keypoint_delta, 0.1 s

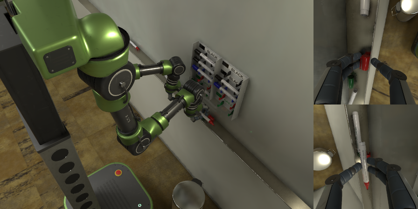R 210 1088 895, 51 79 34, 65 -62 45, 10, tips 0 -17 145, 12 10 146, -12 10 146. L 101 1144 1075, 33 92 23, -75 40 -52, 22, tips 0 21 146, 12 -18 147, -12 -18 147. Base. Camera 1153, -1 75 66, 100 2 0

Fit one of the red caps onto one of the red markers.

R500500500506493504493506495t500507498i500493497m500495498 L499495499511493508487506491t500489497i500508498m500507498 B500500500
